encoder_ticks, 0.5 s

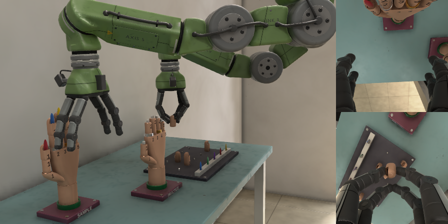R joints -33 9 32 75 113 156 107, 466 49 976, 0 0 -100, 78 63 0, 13, tips 19 -16 146, 18 13 146, -18 6 146, -18 -5 146. L joints 36 -18 93 28 133 129 -173, 424 448 1007, 0 0 -100, 0 -100 0, 126, tips 18 74 147, 18 -74 147, -18 -74 147, -18 74 147. Torso joints 810. Base. Camera -144 1014 1185, 53 -83 -16, -84 -54 -3
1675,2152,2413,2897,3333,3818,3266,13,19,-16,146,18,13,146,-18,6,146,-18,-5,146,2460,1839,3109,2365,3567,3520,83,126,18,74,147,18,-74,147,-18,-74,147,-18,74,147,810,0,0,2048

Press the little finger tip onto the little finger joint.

1575,2163,2550,2780,3229,3933,3505,0,19,-3,140,18,-7,138,-18,-12,136,-18,14,136,2459,1838,3110,2366,3567,3520,83,126,18,74,147,18,-74,147,-18,-74,147,-18,74,147,810,0,0,2048
